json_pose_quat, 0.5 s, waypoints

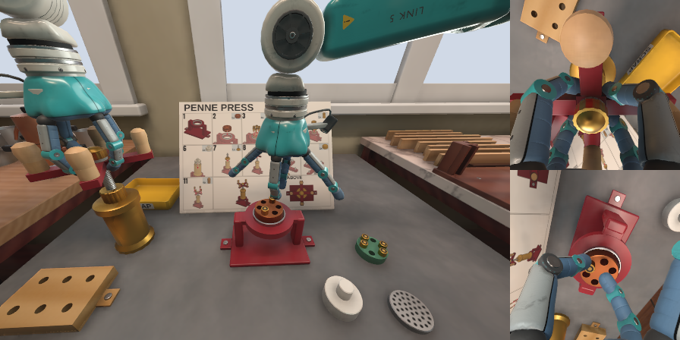R 424 -44 130, 1 -1 -100, -92 38 -1, 16, tips 0 -15 123, 95 0 109, 0 15 123, -96 0 109. L 423 257 181, 0 -1 -100, 22 97 -1, 29, tips 0 19 122, 23 0 122, 0 -23 122, -19 0 121. Base. Head 0 28. Camera 169 1 304, 88 0 -47, 0 -100 0
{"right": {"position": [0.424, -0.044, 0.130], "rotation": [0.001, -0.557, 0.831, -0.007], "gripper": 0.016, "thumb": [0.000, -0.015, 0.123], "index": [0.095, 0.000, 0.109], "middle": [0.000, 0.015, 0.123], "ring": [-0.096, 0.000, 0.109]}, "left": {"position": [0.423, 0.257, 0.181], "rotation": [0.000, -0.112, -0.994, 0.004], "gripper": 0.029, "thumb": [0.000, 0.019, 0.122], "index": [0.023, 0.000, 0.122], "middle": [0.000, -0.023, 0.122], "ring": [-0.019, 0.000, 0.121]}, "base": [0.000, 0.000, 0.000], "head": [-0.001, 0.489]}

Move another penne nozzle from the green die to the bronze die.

{"right": {"position": [0.410, -0.116, 0.131], "rotation": [-0.004, -0.856, 0.516, -0.003], "index": [0.096, 0.000, 0.109]}, "left": {"position": [0.423, 0.256, 0.184], "rotation": [0.003, -0.114, -0.994, 0.000], "gripper": 0.014, "thumb": [0.002, -0.008, 0.104], "index": [-0.024, -0.005, 0.072], "middle": [0.005, 0.024, 0.071], "ring": [0.018, -0.008, 0.092]}}
